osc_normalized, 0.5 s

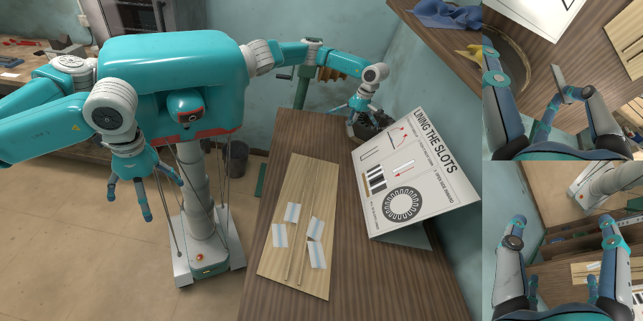R 401 -124 1185, 0 0 -100, 0 100 0, 126, tips 0 -73 123, 72 0 123, 0 72 123, -72 0 123. L 141 666 1034, -4 -5 -100, 82 -57 -1, 4, tips 0 10 122, 101 0 103, 0 -8 124, -102 0 103. Base. Camera 767 -35 1605, -66 24 -71, 31 95 3

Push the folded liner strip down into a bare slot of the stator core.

[0.000, 0.000, 0.000, 0.000, 0.000, 0.000, -1.00, 0.000, 0.000, 0.000, 0.000, 0.000, 0.000, 0.000, 0.000, 0.000, 0.000, 0.000, 0.000, -0.173, 0.208, -0.030, -0.081, 0.018, 0.834, 0.94, 0.000, 0.017, 0.001, 0.000, 0.000, 0.000, 0.000, 0.001, 0.003, 0.000, 0.000, 0.000, 0.000, 0.000, 0.000]
